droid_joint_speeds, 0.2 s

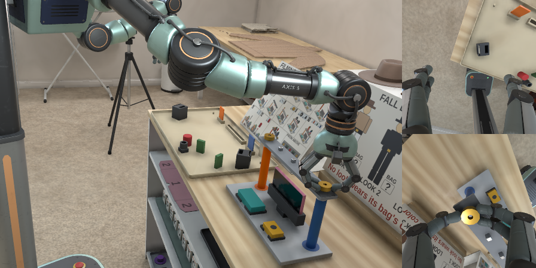R joints 21 57 49 52 -86 -164, 413 -703 172, 0 0 -100, -65 76 0, 23, tips 0 -20 130, 12 20 131, -12 20 131. L joints 32 -8 83 -7 -115 91, 567 183 218, 0 0 -100, 0 -100 0, 126, tips 0 75 145, 12 -74 147, -12 -74 147. Torso joints 846. Base. Camera -320 -1139 643, 58 70 -41, 79 -61 8

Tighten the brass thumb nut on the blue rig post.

[-0.02, 0.01, 0.01, 0.01, 0.01, 0.00, 0.95, 0.000, 0.029, -0.021, 0.000, -0.027, -0.017, 0.000, -0.038, -0.020, 0.00, 0.00, -0.01, 0.00, 0.00, 0.00, 0.00, 0.000, 0.000, 0.000, 0.000, 0.000, 0.000, 0.000, 0.000, 0.000, 0.000, 0.000, 0.000, 0.00]
